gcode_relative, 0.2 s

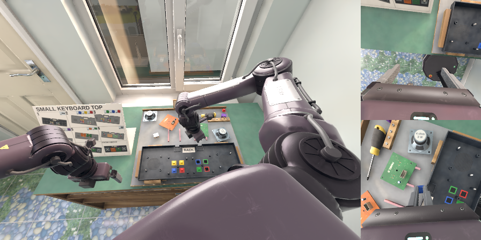R 391 -338 96, -3 -32 -95, -100 9 0, 11. L 404 123 174, 0 0 -100, -50 -86 0, 110. Base. Head -33 51. Camera 119 -43 733, 52 -34 -78, -55 -84 0

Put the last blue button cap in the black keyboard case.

T1 G91 G1 X-34.3 Y26.8 Z-3.2 A-1.6 B0.7 C-9.8 S8.0
